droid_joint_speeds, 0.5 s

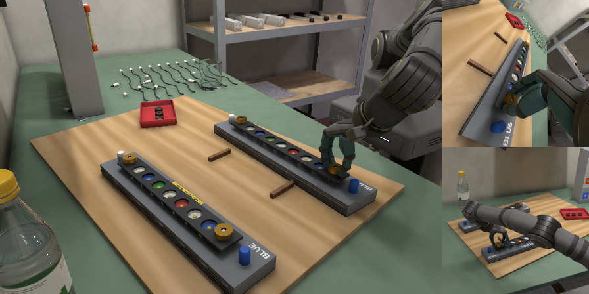R joints -56 62 -37 48 2 98 123, 483 251 69, 0 0 -100, -5 -100 0, 21, tips 13 21 104, 19 55 106, 3 54 105. Torso joints 462. Base. Camera 911 654 411, -38 -80 -47, -90 44 -3

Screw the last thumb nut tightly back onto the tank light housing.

[-0.07, -0.08, -0.01, 0.17, -0.07, -0.15, -0.11, 0.75, -0.003, -0.027, 0.006, 0.002, 0.021, 0.007, -0.001, 0.010, 0.003, 0.000, 0.000, 0.000, 0.000]
